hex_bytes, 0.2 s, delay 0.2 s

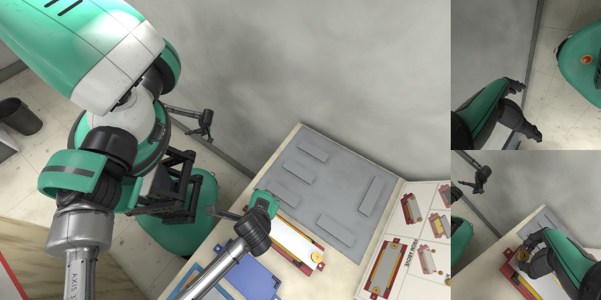R 64 657 176, -1 100 0, 40 0 91, 19, tips 14 30 124, 24 64 125, 6 64 125, -9 40 58, -21 40 53. L -203 969 679, -80 60 9, -57 -69 -44, 96, tips 15 12 123, 21 -106 124, 4 -106 125, -13 -107 122, -28 -104 102. Base. Camera 1574, -3 86 51, 100 4 0

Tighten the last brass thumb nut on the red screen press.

80780180F806809C09F3D7F57E280280180D80D80280E8047F48087FA800800800800800800800800800000800800800800800800800800800800800800800800800800800800
